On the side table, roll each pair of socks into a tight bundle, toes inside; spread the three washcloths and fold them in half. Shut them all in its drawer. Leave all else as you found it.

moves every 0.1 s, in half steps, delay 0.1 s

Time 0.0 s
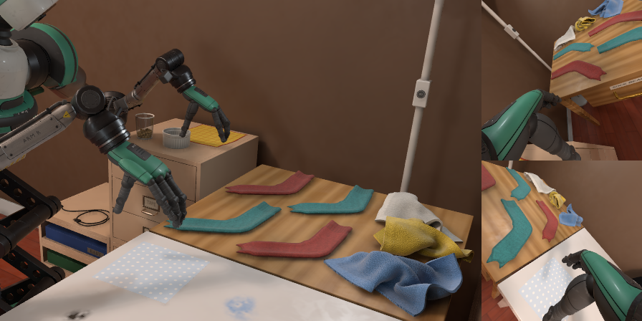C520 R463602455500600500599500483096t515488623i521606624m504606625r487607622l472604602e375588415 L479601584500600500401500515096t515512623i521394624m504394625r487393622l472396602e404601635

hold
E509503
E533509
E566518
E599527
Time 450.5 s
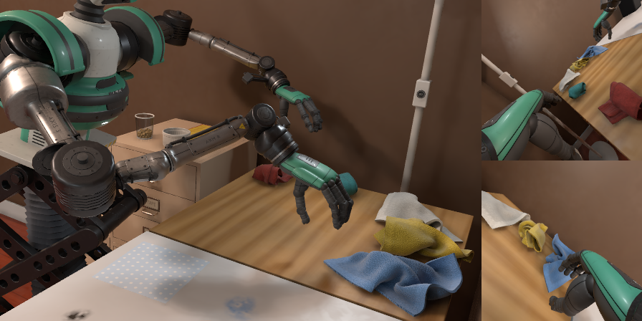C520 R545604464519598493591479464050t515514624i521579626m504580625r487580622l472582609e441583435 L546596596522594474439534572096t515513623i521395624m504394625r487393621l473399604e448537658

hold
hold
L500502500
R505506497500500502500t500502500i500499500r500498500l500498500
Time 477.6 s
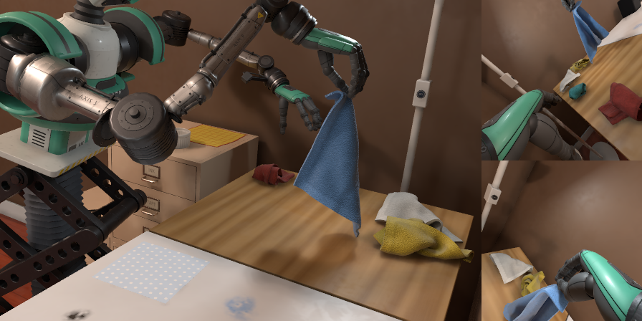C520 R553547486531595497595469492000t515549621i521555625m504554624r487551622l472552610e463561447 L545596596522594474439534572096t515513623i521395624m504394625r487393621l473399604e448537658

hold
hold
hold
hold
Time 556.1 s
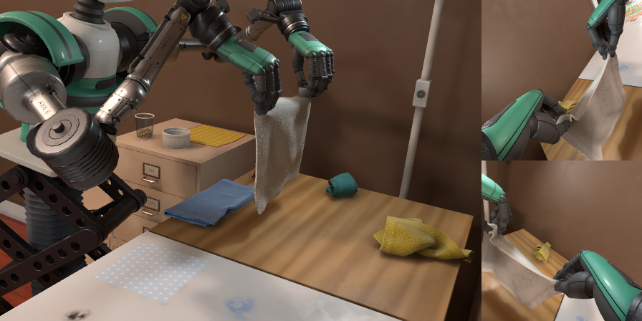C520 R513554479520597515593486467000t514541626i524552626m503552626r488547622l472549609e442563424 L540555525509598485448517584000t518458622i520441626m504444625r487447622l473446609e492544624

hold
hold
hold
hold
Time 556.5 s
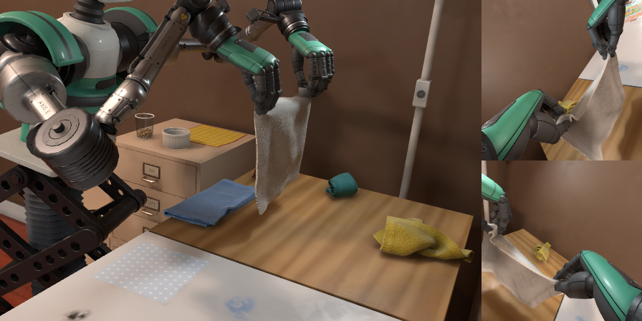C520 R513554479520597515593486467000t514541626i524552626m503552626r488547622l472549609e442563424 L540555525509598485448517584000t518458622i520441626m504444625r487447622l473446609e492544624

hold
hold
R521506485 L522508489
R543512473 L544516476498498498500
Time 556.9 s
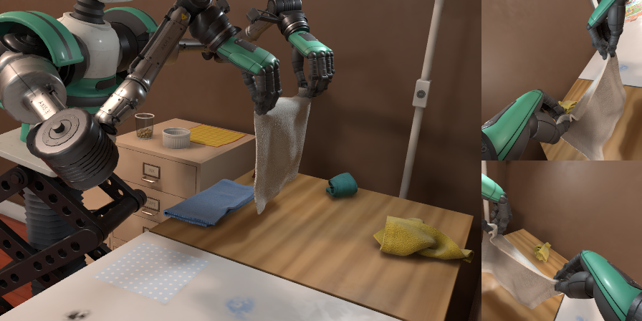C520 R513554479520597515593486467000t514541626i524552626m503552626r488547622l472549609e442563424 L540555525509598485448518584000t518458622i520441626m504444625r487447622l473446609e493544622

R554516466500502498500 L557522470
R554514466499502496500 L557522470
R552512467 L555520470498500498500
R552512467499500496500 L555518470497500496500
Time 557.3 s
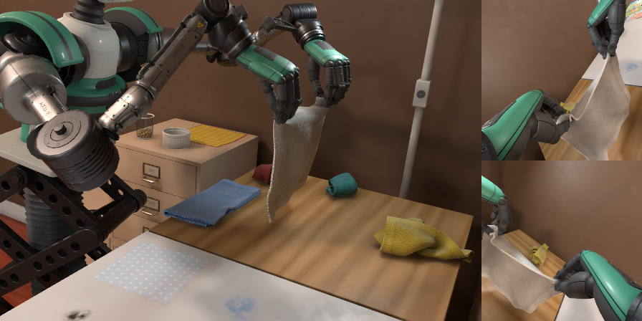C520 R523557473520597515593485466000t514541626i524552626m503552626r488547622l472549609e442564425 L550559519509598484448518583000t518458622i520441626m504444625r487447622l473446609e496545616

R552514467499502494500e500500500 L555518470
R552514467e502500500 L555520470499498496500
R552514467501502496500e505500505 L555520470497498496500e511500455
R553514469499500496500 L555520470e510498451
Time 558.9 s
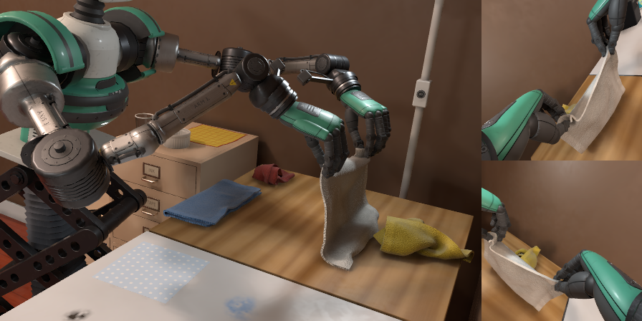C520 R541579462530595511590475465000t514541626i524552626m503552626r488547622l472549609e436574425 L570584507515596476450528582000t518458622i520441626m504444625r487447622l473446609e498557604

R458540523497504495500 L464538524496500499500
R458540523496502493500 L464536522495500497500
R458542523497502495500 L464538522
R458540523499502494500 L464536522496500499500
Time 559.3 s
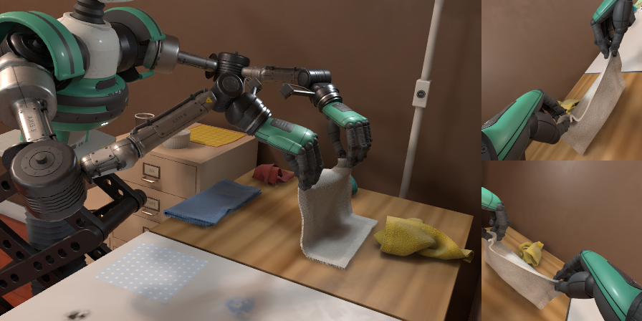C520 R534586467534594508589471464000t514541626i524552626m503552626r488547622l472549609e431577423 L563590511516595473450531581000t518457622i520441626m504444625r487447622l473446609e495561612

R458540523499502494500 L464536524495500497500
R458542523497502495500 L464536524495500497500
R458540523497502495500 L464536522496500499500
R458540523497502495500 L464538522496500499500
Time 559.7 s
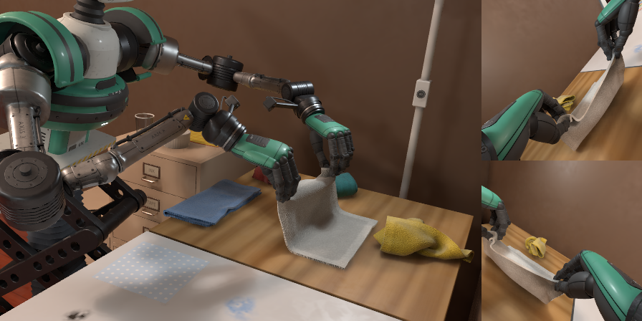C520 R525595472539592506586466463000t514541626i524552626m503552626r488547622l472549609e424581422 L555598516519594470451535580000t518457622i520441626m504444625r487447622l473446609e490565620

R458540523497502495500 L464538522496500499500
R460540523497502495500e476512501 L464538524495500497500
R460540523497502495500 L464538524
R458540523497502495500 L464536522496500499500m500505498
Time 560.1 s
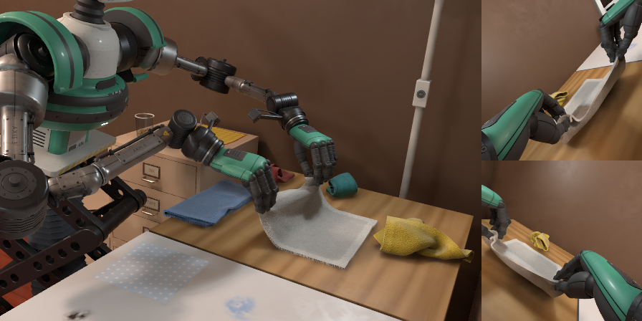C520 R516605477544590503584461462000t514541626i524553626m503552626r488547622l472549609e416585423 L547607521520592467452539578000t518457622i520441626m504444625r487447622l473446609e483568629

R458540523497502496500 L464536522495500497500i500513495e474506530
R460538523497502495500 L466536522495500497500
R462534522495504495500 L466532522495500497500r500501500
R464532522492506493500 L466526521495500497500
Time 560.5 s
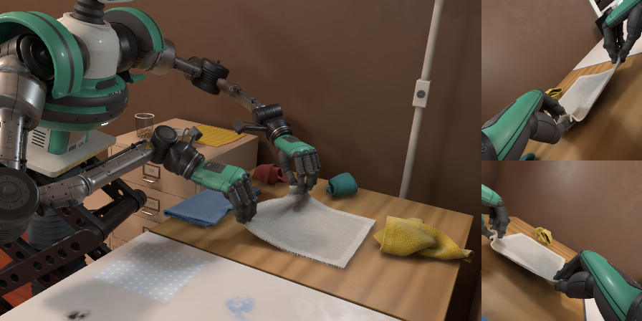C520 R507613482547588500581456462000t514541626i524553626m503552626r488547622l472549609e411590425 L539614525522591464452542577000t518457622i521441626m504444625r487447622l473446609e477570635

R466528522492506493500 L468526521493500497500
R469526519492506493500 L472524520493498497500
R480516510 L480514512
R493506504
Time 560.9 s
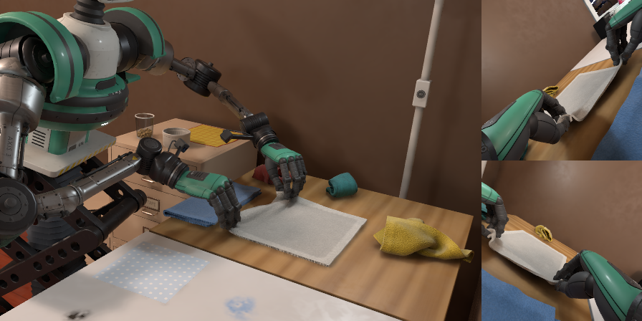C520 R501619486551586493578451461000t514541626i524553626m503552626r488547622l472549609e409594428 L533619529524589460453546575000t518457622i521441626m504444625r487448622l473446609e472572639

L500500500
hold
hold
hold
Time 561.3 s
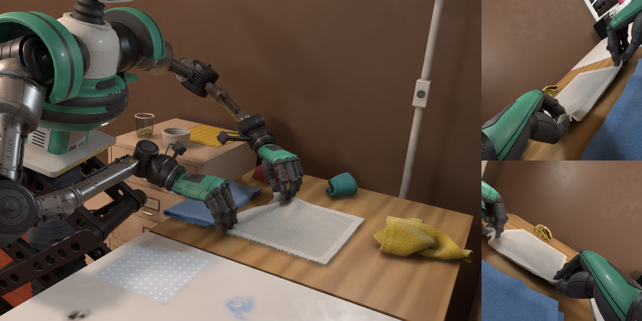C520 R500620486551586493577450461000t514541626i524553626m503552626r488547622l472549609e408595429 L532620529524588460453547575000t518457622i521441626m504444625r487448622l473446609e471573640

R512480491502500508500e516486490 L511486494507498503500
R525464484505498515500 L520474488512496508500
R531456481508496517500 L523468485514496509500
R530458479508498517500 L524470487514496509500
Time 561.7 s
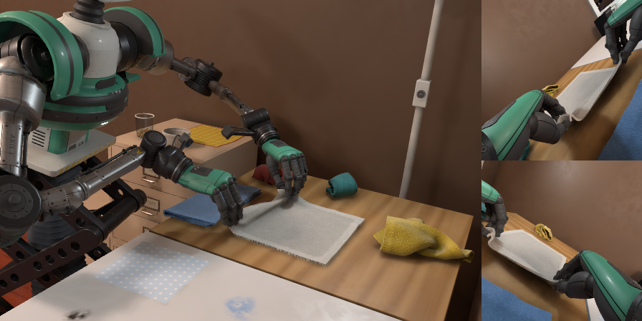C520 R504614484544590496582458460000t514541626i524553626m503552626r488547622l472549609e412591427 L536616527521592467449539577000t518457622i521441626m504444625r487448622l473446609e476571636

R530456479506498517500 L524466487514496509500
R531456481506498519500 L524468487516494509500t499485494
R537460480506496519500 L527472484517494511500
R542466475505496522500 L533476481517494511500
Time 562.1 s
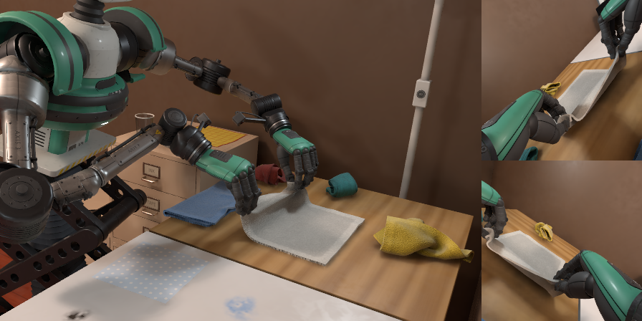C520 R510606481533594501586470460000t514541626i524552626m503552626r488547622l472549609e418589426 L540610525516596477445528578000t518457622i521441626m504444625r487448622l473446609e481569632

R545468472505498523500 L534478479519494512500
R546468474505498523500e550476504 L535478480519494512500
R546470474505496523500 L535478480519494512500
R543472473505496522500 L533480481517494511500
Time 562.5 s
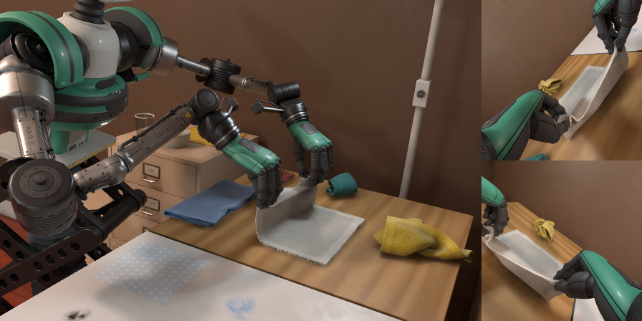C520 R519600476517598506591486461000t514541626i524552626m503552626r488547622l472549609e428585427 L547605521507599490440512579000t518457622i521441626m504444625r487448622l473446609e489567621

R540490475504498520500 L531492481514492509500
R538508476504500518500 L529506484512492508500e523486454
R536518478503498516500 L528514486512494508500
R536520478501498514500 L528516488512494508500
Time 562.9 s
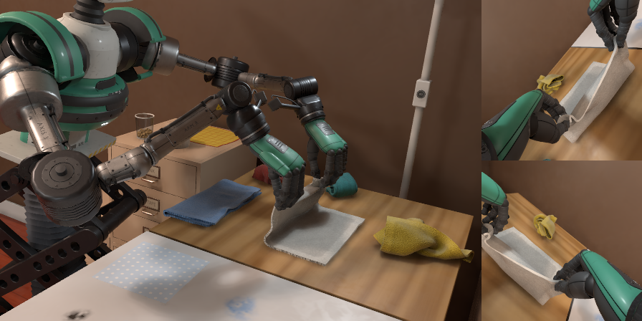C520 R528600471501599510593503463000t514541626i524552626m503552626r488547622l472549609e438581430 L553605517498600501435498576000t518458623i521441625m504444625r487448622l473446609e496563607

R536520478501500514500 L528516486512494508500
R536524478501500516500 L528518486512492508500
R538532476501498516500 L528524486510492508500
R538540476501498514500 L530530486509494506500
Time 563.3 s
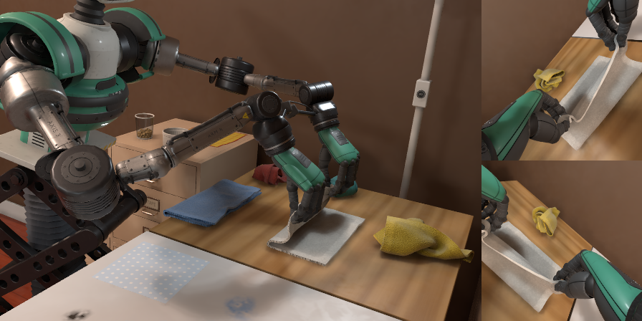C520 R535605466490599512592514464000t514541626i524552626m503552626r488547622l472549609e444580435 L559609513491599509432487572000t518458623i521441625m504444625r487448622l473446609e499562596

R538546476502500512500 L532532485509494506500
R538546476502500512500 L530532488507492505500
R528544480500500510500 L521532492507494503500
R519538486499500506500 L513530495505498503500l500501500
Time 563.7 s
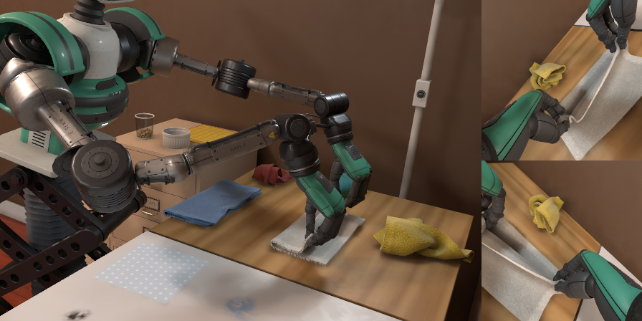C520 R542615462480597514591523465000t514541626i524552626m503552626r488547622l472549609e450579440 L564616510485598514430480568000t518458623i521441625m504444625r487448622l473446609e499562584

R509522492 L508520500
hold
hold
hold
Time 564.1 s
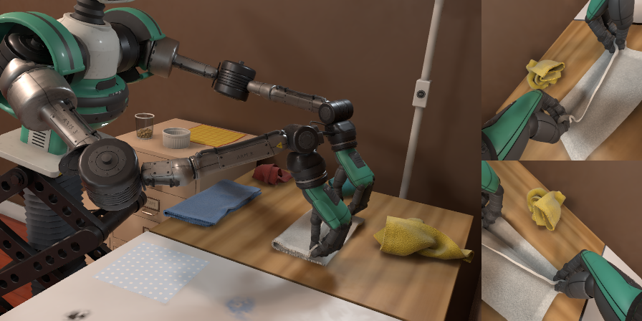C520 R544618462480597514591524465000t514541626i524552626m503552626r488547622l472549609e450579441 L565618510484598514430479568000t518458623i521441625m504444625r487448622l473447609e499562581

R501500496495500495500i496485494 L504502501496498493500
R504500497491500488500t503521492i496488495m502495497r500501500l500501500 L506502499491496488500t499490496i499509497m500503499r500498500l500498500
R505500497491502486500t502506497i497499499m501502499r499507500l500505500 L504502499489494486500t498500500i499503499m500499500r500494500l500494500
R504498497491502486500t501502499m501500500r500505500e487500488 L504500499489494488500t497507501i500499500m500497500r500492500l500492500
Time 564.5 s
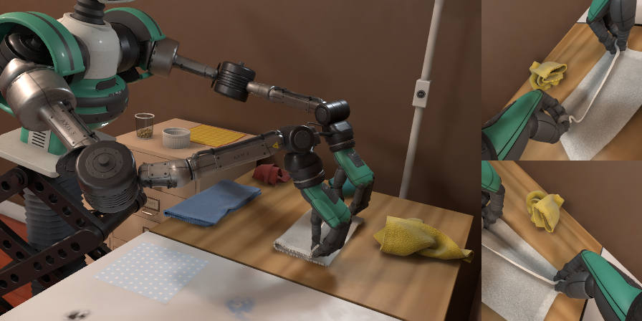C520 R545618462485598511592518464000t514541626i522553627m503552626r488548622l472550609e449580440 L566618509489599510428485567001t518458623i521441625m504444625r487447622l473446609e499563584

R504498497489500486500t501495499i499504499m500505500r500508500l500510500 L505500497489496488500t497512502i500496500m500494500r500491500l500493500
R504498499489500486500t501499499i499500499m501501500r500503500l500504500 L503500495487496486500t497509501i500498500m500497500r500496500
R504500501491500486500t501493498i500506498m501507499r500507500l500507500 L503502495487496486500t499509501i500494500m500494500r500494500l500493500
R504498501491500486500t501498499i500502499m500502499r500502500l500501500 L503500495487496488500t500502500i500498500m500498500r500498500l500496500
